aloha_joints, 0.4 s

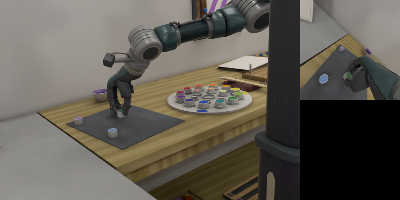R joints 37 10 -91 92 1 -71 77, 396 160 54, 0 1 -100, 95 31 1, 17, tips 15 31 124, 24 64 125, 6 63 125, -10 40 63, -21 39 57. Torso joints 871. Base. Camera -470 439 372, 87 -37 -31, -41 -91 -7
[0.653, 0.170, -1.592, 1.605, 0.017, -1.240, 1.343, 0.18, 0.015, 0.031, 0.124, 0.024, 0.064, 0.125, 0.006, 0.063, 0.125, -0.010, 0.040, 0.063, -0.021, 0.039, 0.057, 0.871, 0.000, 0.000, 0.000]

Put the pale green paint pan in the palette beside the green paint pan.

[0.647, 0.382, -1.548, 1.842, 0.012, -1.348, 1.419, 0.02, 0.017, 0.050, 0.117, 0.022, 0.053, 0.121, 0.005, 0.053, 0.121, -0.010, 0.040, 0.059, -0.021, 0.039, 0.053, 0.872, 0.000, 0.000, 0.000]
